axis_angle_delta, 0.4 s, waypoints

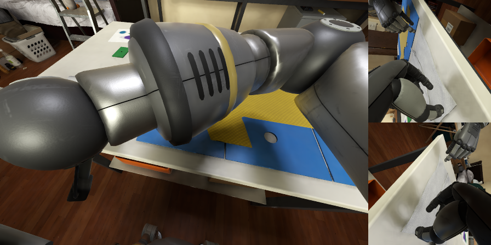R 503 215 836, 47 -5 -88, 10 100 0, 17, tips 13 19 105, 13 60 105, 5 36 63, -8 34 55, -18 33 50. L 497 453 836, 55 14 -82, -24 97 1, 18, tips 13 -18 104, 13 -61 105, 5 -37 63, -8 -34 55, -18 -33 50. Head 12 57. Camera 389 15 1084, 53 12 -84, 21 -98 0

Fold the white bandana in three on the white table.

right position: 0.5 -0.1 -2.3; gripper: 1.7; thumb: 0.0 0.0 0.0; index: 0.0 0.0 0.0; middle: 0.0 0.0 0.0; little: 0.1 0.0 0.0
left position: 0.7 -0.3 -2.4; gripper: 1.7; thumb: 0.0 -0.1 0.0; index: 0.0 0.1 0.0; middle: 0.0 0.0 0.0; ring: 0.0 0.0 0.0; little: 0.0 0.0 0.0
